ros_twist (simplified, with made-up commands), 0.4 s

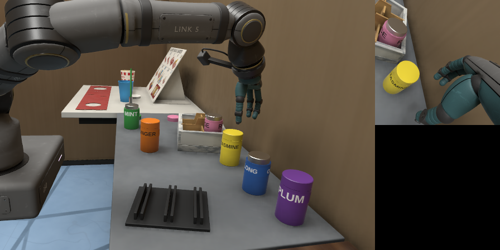R 609 -61 145, 1 1 -100, 75 66 1, 57, tips 12 5 104, 18 75 106, 3 74 106. Base. Camera 333 -606 293, 24 93 -29, 97 -23 7

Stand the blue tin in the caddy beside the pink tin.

twist: {linear: {x: 0.011, y: -0.135, z: -0.062}, angular: {x: -0.01, y: 0.00, z: -0.24}}
gripper: {position: 0.057}
thumb: {thumb_x: 0.000, thumb_y: 0.000, thumb_z: 0.000}
index: {index_x: 0.000, index_y: 0.000, index_z: 0.000}
middle: {middle_x: 0.000, middle_y: 0.000, middle_z: 0.000}
cmd_vel: {linear: {x: 0.000, y: 0.000}, angular: {z: 0.000}}
